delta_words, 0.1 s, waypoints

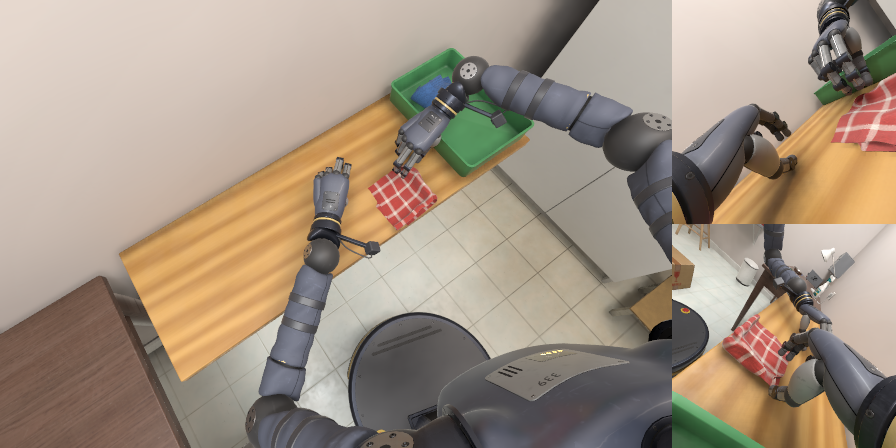R 170 708 408, -19 97 -17, -71 -25 -66, 50, tips 15 14 125, 25 79 125, 6 79 125, -10 41 65, -21 40 57. L 10 721 383, 10 68 72, -9 73 -68, 30, tips 15 -24 124, 23 -69 125, 7 -70 125, -10 -40 66, -21 -39 60. Base. Camera 751, -1 94 34, 100 1 0

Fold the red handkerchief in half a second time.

R right 5 up 32 away 2 tipaway 4 cw 9 tipright 5 open 2t500500500i501500500m500501500r500500500l500500502 L up 1 near 1 tipnear 1 open 1t500500500i500499500m500500500r500500500l500499500 B500500499
